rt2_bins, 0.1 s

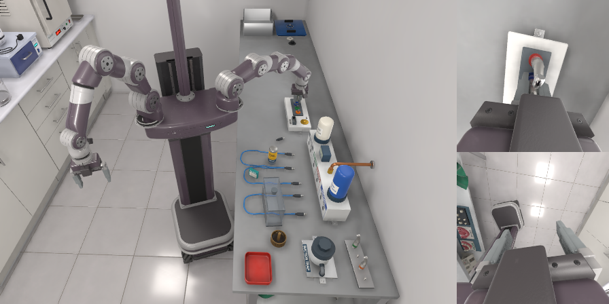R 316 -436 282, 0 0 -100, 0 -100 0, 94. L -197 704 72, -20 7 -98, 32 95 0, 19. Base. Camera 1192 -142 1197, -68 19 -71, 28 96 -1

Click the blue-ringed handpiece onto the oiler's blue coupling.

0 128 128 128 128 128 128 0 128 128 128 128 128 128 171 128 128 128
